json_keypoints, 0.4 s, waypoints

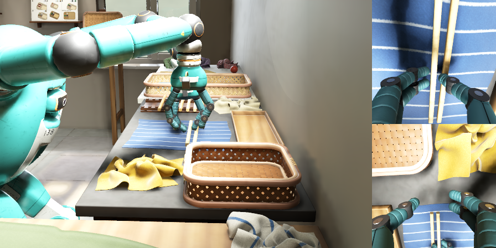R 572 -223 96, 0 0 -100, -100 1 0, 49, tips 0 -34 146, 12 33 147, -12 33 147. L 565 -16 27, 9 0 -100, 100 -1 9, 14, tips 0 16 145, 12 -16 146, -12 -15 147. Base. Camera 609 -1269 391, -4 96 -27, 100 4 0
{"right": {"points": [571.5, -222.2, 215.9, 606.4, -222.8, 96.0, 537.0, -222.4, 95.8], "thumb": [0.0, -33.6, 145.5], "index": [11.5, 32.9, 146.5], "middle": [-11.5, 32.9, 146.5]}, "left": {"points": [554.2, -15.9, 146.5, 582.3, -16.4, 28.6, 548.0, -16.2, 25.4], "thumb": [0.0, 16.2, 145.1], "index": [11.5, -15.5, 146.5], "middle": [-11.5, -15.1, 146.7]}, "base": [0.0, 0.0, 0.000]}

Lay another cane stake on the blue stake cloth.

{"right": {"points": [571.6, -222.2, 215.8, 606.8, -222.8, 95.9, 536.8, -222.4, 95.8], "thumb": [0.0, -33.9, 145.6], "index": [11.5, 33.3, 146.6], "middle": [-11.5, 33.3, 146.6]}, "left": {"points": [554.3, -14.8, 152.4, 583.2, -15.4, 34.6, 547.2, -15.1, 31.3], "thumb": [0.0, 17.3, 145.2], "index": [11.5, -15.1, 146.7]}, "base": [0.0, 0.1, 0.000]}
